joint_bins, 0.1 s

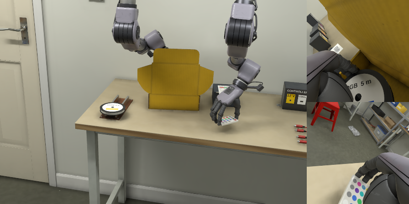R joints -41 -2 101 25 -88 -140, -10 -197 53, -1 1 -100, -67 75 1, 81, tips 15 -2 124, 25 94 126, 5 94 125, -15 94 122, -37 89 109. L joints -20 0 90 -143 78 72, 215 71 102, 0 0 -100, 13 99 0, 96, tips 15 19 120, 26 -103 125, 5 -102 126, -15 -97 122, -38 -94 107. Torso joints 688. Base. Camera -1557 -214 777, 90 19 -40, 22 -98 3

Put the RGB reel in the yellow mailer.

128 128 128 128 128 128 176 128 128 128 128 128 128 128 128 128 128 128 128 128 128 128 128 128 128 128 128 128 243 128 128 128 128 128 128 128 128 128 128 128 128 128 128 128 128 128 128 128
